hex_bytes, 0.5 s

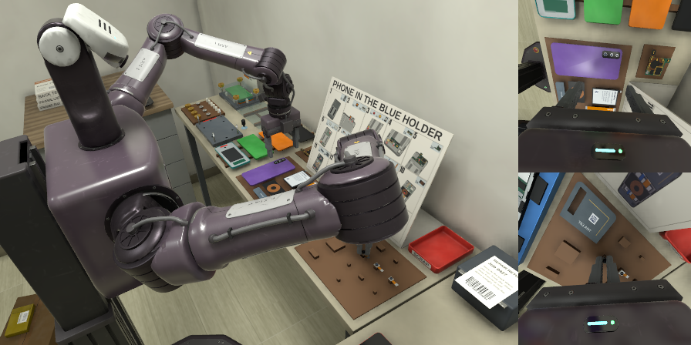R 171 694 614, 0 100 0, 95 0 -31, 7. L 3 626 984, 0 100 0, 89 1 46, 81. Base. Camera 723, -7 58 81, 99 11 0

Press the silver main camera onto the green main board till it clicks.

8CE74D731800800800F597FA8007FE800800800438800800800
